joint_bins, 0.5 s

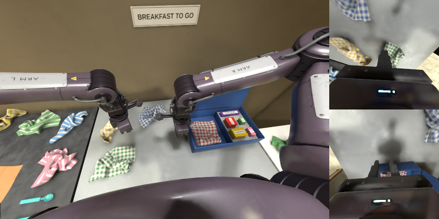R joints 111 33 -116 124 -69 6 88, 369 -107 163, 0 -1 -100, 100 0 0, 30. L joints 112 36 -116 119 -71 10 101, 406 134 180, 0 0 -100, -94 -35 0, 0. Torso joints 764. Base. Head -8 52. Camera 130 -6 668, 61 -9 -79, -14 -99 0

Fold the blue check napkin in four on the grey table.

128 126 129 127 128 128 130 69 128 130 127 129 128 128 126 0 128 129 137 128 128 128
